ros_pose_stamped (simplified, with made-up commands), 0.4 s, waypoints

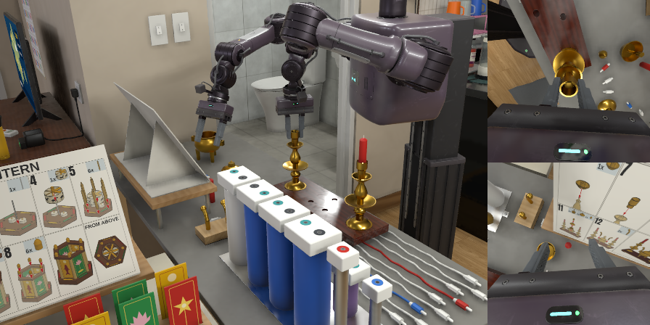R 571 -166 214, 35 35 -87, 71 -71 0, 68. L 296 -127 217, 0 0 -100, 100 -9 0, 28. Base. Camera 665 1242 733, -13 -91 -39, -98 17 -5
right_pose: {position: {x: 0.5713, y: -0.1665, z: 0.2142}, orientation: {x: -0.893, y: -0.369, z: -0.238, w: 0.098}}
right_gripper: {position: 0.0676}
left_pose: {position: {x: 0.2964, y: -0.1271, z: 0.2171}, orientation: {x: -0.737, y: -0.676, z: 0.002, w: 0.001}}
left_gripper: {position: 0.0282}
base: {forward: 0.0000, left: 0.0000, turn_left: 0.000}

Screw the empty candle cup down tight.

right_pose: {position: {x: 0.5719, y: -0.1661, z: 0.2138}, orientation: {x: -0.892, y: -0.373, z: -0.237, w: 0.098}}
left_pose: {position: {x: 0.2964, y: -0.1271, z: 0.2111}, orientation: {x: -0.920, y: -0.392, z: 0.002, w: 0.002}}
left_gripper: {position: 0.0002}
base: {forward: -0.0003, left: 0.0000, turn_left: 0.001}
